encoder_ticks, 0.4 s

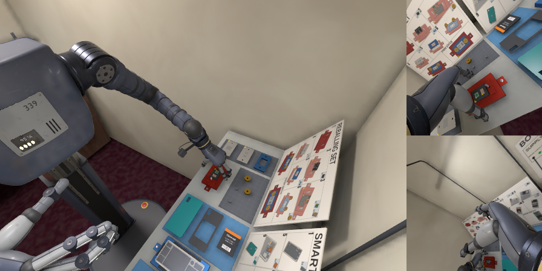R joints 20 41 -18 141 -126 43 -78, 431 -47 470, 3 100 0, 100 -3 -9, 96, tips 15 -12 123, 21 106 124, 4 106 125, -13 107 122, -28 104 102. L joints -20 41 0 114 24 -56 21, 406 365 44, -3 4 -100, -100 -3 3, 96, tips 15 12 123, 23 -104 125, 6 -106 125, -10 -40 66, -22 -39 59. Torso joints 807. Camera 669 -42 739, -43 57 -70, 82 56 -5
2280,2513,1844,3649,614,2539,1156,96,15,-12,123,21,106,124,4,106,125,-13,107,122,-28,104,102,1825,2510,2049,3349,2316,1406,2285,96,15,12,123,23,-104,125,6,-106,125,-10,-40,66,-22,-39,59,807

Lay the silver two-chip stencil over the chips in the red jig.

2280,2513,1844,3649,613,2539,1156,96,15,-12,123,21,106,124,4,106,125,-13,107,122,-28,104,102,1838,2558,2072,3282,2405,1454,2241,69,15,-8,124,24,-89,126,6,-87,125,-10,-40,66,-21,-39,59,807
